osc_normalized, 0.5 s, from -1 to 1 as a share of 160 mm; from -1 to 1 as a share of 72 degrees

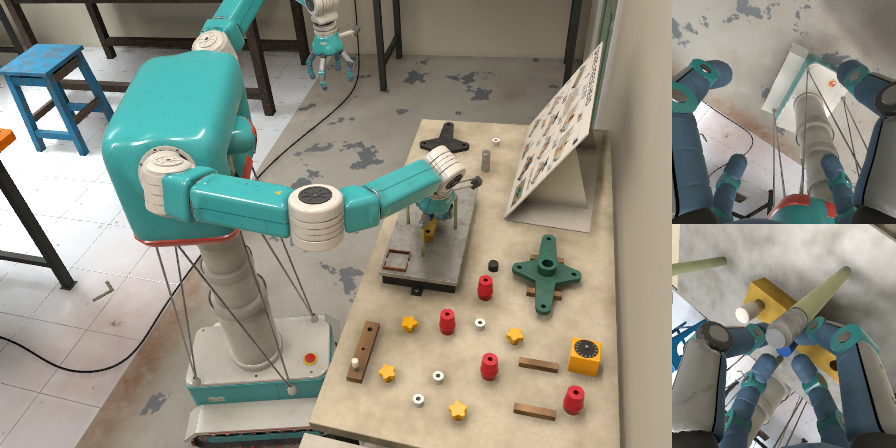R 558 -143 90, -7 45 -89, -57 -75 -34, 22, tips 0 -18 123, 18 0 123, 0 18 123, -17 0 123. L 340 318 213, -1 0 -100, 95 -33 -1, 95, tips 0 54 123, 54 0 123, 0 -54 123, -54 0 123. Base. Camera 458 -1177 983, -9 75 -66, 99 1 -13

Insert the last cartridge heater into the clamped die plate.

[-0.048, -0.092, 0.561, -0.071, -0.008, -0.071, 0.55, 0.000, 0.000, 0.000, 0.000, 0.000, 0.000, 0.000, 0.000, 0.000, 0.000, 0.000, 0.000, 0.000, 0.000, 0.000, 0.000, 0.000, 0.000, -0.51, 0.000, 0.000, 0.000, 0.000, 0.000, 0.000, 0.000, 0.000, 0.000, 0.000, 0.000, 0.000, 0.000, 0.000, 0.000]
